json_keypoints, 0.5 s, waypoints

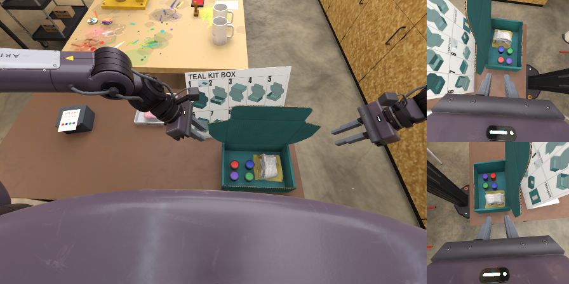R 391 -374 266, -1 55 -84, 100 1 0, 28. L 386 53 267, 1 -55 -84, -100 -3 0, 28. Base. Camera 117 2 741, 45 2 -89, 5 -100 0
{"right": {"points": [392.1, -439.6, 366.9, 367.3, -374.3, 266.4, 415.5, -373.9, 266.3]}, "left": {"points": [383.8, 118.6, 367.8, 361.7, 52.4, 267.3, 409.4, 53.7, 267.3]}, "base": [0.0, 0.0, 0.000]}

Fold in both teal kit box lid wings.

{"right": {"points": [454.7, -439.9, 366.8, 432.0, -374.8, 266.2, 475.2, -374.2, 266.1]}, "left": {"points": [446.6, 118.2, 367.0, 426.0, 52.2, 266.6, 469.7, 53.0, 266.5]}, "base": [0.0, -0.1, 0.000]}
